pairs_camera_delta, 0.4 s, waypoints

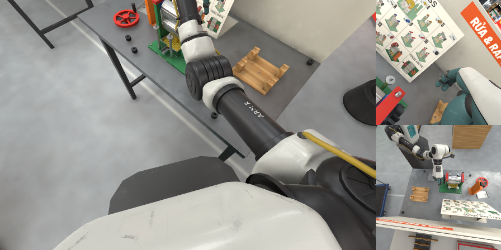R 88 -414 538, 9 44 89, 57 -75 32, 72, tips 15 4 125, 24 91 125, 6 91 125, -10 40 66, -22 39 60. Base. Camera 550, 2 -40 -91

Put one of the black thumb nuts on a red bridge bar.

position x=+110 y=+22 z=+28 rotation rx=-0.8 ry=-0.3 rz=-11.9 grip=-25 thumb thumb_x=+0 thumb_y=+18 thumb_z=-1 index index_x=-1 index_y=-12 index_z=+0 middle middle_x=+0 middle_y=-13 middle_z=-1 ring ring_x=+0 ring_y=+0 ring_z=-1 little little_x=+1 little_y=+0 little_z=-1 | base forward=+0 left=+0 turn_left=+0.0
